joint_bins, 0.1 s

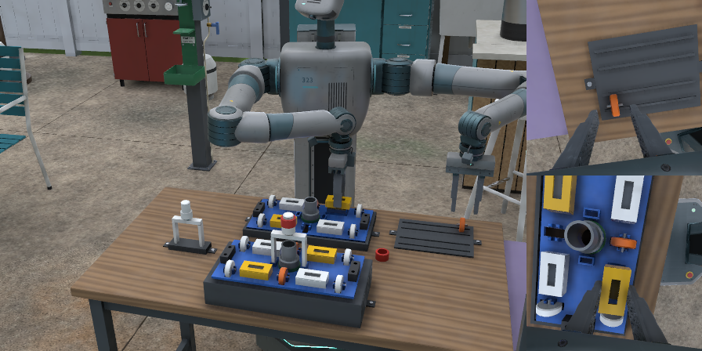R joints 89 9 -94 121 -94 87 33, 404 51 74, 0 -1 -100, -98 18 0, 40. L joints 95 75 -99 123 88 -85 37, 465 416 86, 0 0 -100, -19 -98 0, 52. Torso joints 652. Base. Camera 2129 24 994, -89 -11 -44, -10 99 -4

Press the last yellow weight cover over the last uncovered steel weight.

128 128 128 128 128 128 128 0 128 128 128 128 128 128 129 103 128 128 128 128
